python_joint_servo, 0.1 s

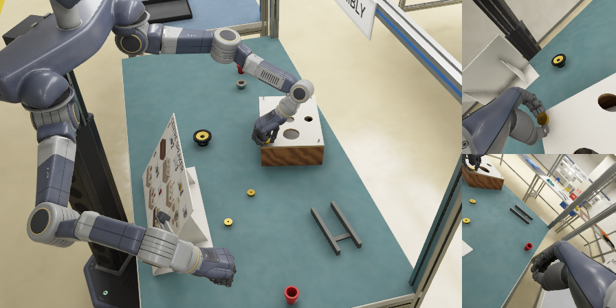R joints 58 73 -61 57 87 -77 -48, 590 -403 1062, 0 0 -100, 77 64 0, 0, tips 15 43 124, 24 50 125, 6 51 125, -10 41 60, -21 41 55. L joints 21 76 -96 30 110 -105 -145, 522 225 935, 0 -1 -100, 91 42 0, 22, tips 16 -26 125, 24 -65 125, 6 -62 125, -10 -42 56, -22 -42 51. Torso joints 673. Base. Camera 858 -915 2012, -28 67 -69, 94 34 -5
right.servo_j([1.005, 1.270, -1.072, 0.995, 1.510, -1.351, -0.838])
right.gripper.move(0.000)
right.move_thumb(0.015, 0.043, 0.124)
right.move_index(0.024, 0.050, 0.125)
right.move_middle(0.006, 0.051, 0.125)
right.move_ring(-0.010, 0.041, 0.060)
right.move_little(-0.021, 0.041, 0.055)
left.servo_j([0.370, 1.327, -1.680, 0.531, 1.912, -1.833, -2.533])
left.gripper.move(0.022)
left.move_thumb(0.016, -0.026, 0.125)
left.move_index(0.024, -0.065, 0.125)
left.move_middle(0.006, -0.062, 0.125)
left.move_ring(-0.010, -0.042, 0.056)
left.move_little(-0.022, -0.042, 0.051)
torso.move(0.673)
base.move(0.000, 0.000, 0.000)

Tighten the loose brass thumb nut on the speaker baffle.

right.servo_j([1.005, 1.269, -1.072, 0.996, 1.510, -1.350, -0.838])
right.move_thumb(0.015, 0.046, 0.123)
right.move_index(0.023, 0.048, 0.124)
right.move_middle(0.006, 0.050, 0.124)
left.servo_j([0.549, 1.302, -1.639, 0.701, 2.000, -1.652, -2.127])
left.gripper.move(0.027)
left.move_thumb(0.017, -0.025, 0.125)
left.move_index(0.024, -0.067, 0.125)
left.move_middle(0.006, -0.065, 0.125)
left.move_little(-0.021, -0.041, 0.051)
